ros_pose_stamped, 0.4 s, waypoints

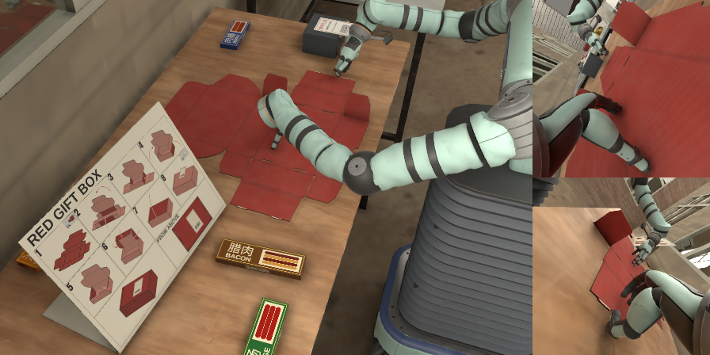R 503 -276 15, 25 14 -96, 21 96 20, 15, tips 14 20 90, 14 58 92, 5 37 62. L 590 30 12, 21 -4 -98, 2 100 -3, 81, tips 13 11 103, 18 -86 105, 4 -90 105. Base. Camera 249 1127 1033, 23 -66 -72, -94 -33 0
right_pose: {position: {x: 0.5027, y: -0.2756, z: 0.0153}, orientation: {x: 0.117, y: 0.983, z: 0.086, w: 0.117}}
right_gripper: {position: 0.0148}
right_thumb: {thumb_x: 0.0139, thumb_y: 0.0200, thumb_z: 0.0903}
right_index: {index_x: 0.0142, index_y: 0.0582, index_z: 0.0916}
right_middle: {middle_x: 0.0051, middle_y: 0.0366, middle_z: 0.0621}
left_pose: {position: {x: 0.5905, y: 0.0297, z: 0.0120}, orientation: {x: 0.008, y: 0.994, z: -0.017, w: 0.106}}
left_gripper: {position: 0.0806}
left_thumb: {thumb_x: 0.0130, thumb_y: 0.0107, thumb_z: 0.1031}
left_index: {index_x: 0.0176, index_y: -0.0860, index_z: 0.1051}
left_middle: {middle_x: 0.0037, middle_y: -0.0896, middle_z: 0.1054}
base: {forward: 0.0000, left: 0.0000, turn_left: 0.000}

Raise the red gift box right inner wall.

right_pose: {position: {x: 0.5214, y: -0.2674, z: 0.0013}, orientation: {x: 0.150, y: 0.972, z: 0.097, w: 0.150}}
right_index: {index_x: 0.0140, index_y: 0.0577, index_z: 0.0919}
right_middle: {middle_x: 0.0051, middle_y: 0.0366, middle_z: 0.0625}
left_pose: {position: {x: 0.5898, y: 0.0309, z: -0.0043}, orientation: {x: 0.010, y: 0.995, z: -0.010, w: 0.104}}
left_gripper: {position: 0.0714}
left_thumb: {thumb_x: 0.0192, thumb_y: -0.0029, thumb_z: 0.1060}
left_index: {index_x: 0.0205, index_y: -0.0736, index_z: 0.1076}
left_middle: {middle_x: 0.0037, middle_y: -0.0901, middle_z: 0.1055}
base: {forward: 0.0001, left: 0.0000, turn_left: 0.000}
